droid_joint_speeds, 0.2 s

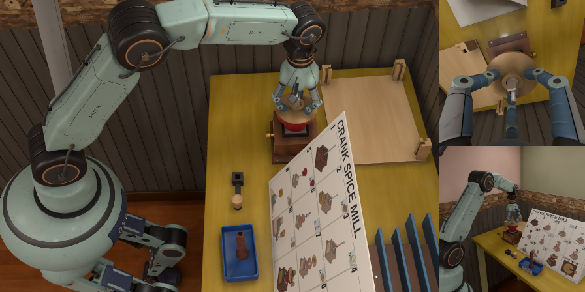R joints -25 26 77 -5 68 -116, 495 232 965, -1 0 -100, -79 61 0, 48, tips 0 -32 147, 28 16 147, -28 16 147. Torso joints 184. Base. Camera 484 -588 1925, -14 57 -81, 99 12 -8

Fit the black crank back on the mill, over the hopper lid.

[-0.01, -0.02, -0.08, 0.00, 0.10, 0.00, 0.66, 0.000, 0.000, 0.000, 0.000, 0.000, 0.000, 0.000, 0.000, 0.000, 0.000, 0.000, 0.000, 0.00]
